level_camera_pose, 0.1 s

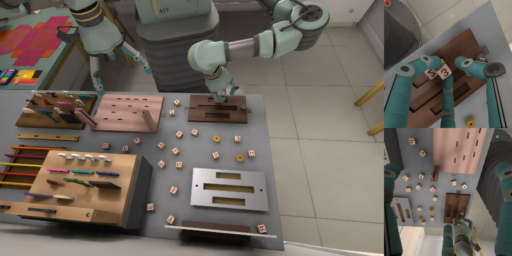R -233 360 397, 0 100 0, 50 0 87, 142, tips 0 -82 147, 71 41 147, -71 41 147. L 100 576 478, 38 91 15, 92 -36 -15, 26, tips 0 21 146, 18 -10 147, -18 -11 147. Base. Camera 640, -6 87 49, 100 7 0
R442590349500600500550500587142t500500500i500500500m500500500 L525644370538591515592464485026t500500500i500500500m500500500 B500500500

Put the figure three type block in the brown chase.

L525645369538591514592464487011t500500501i495501499m504501498
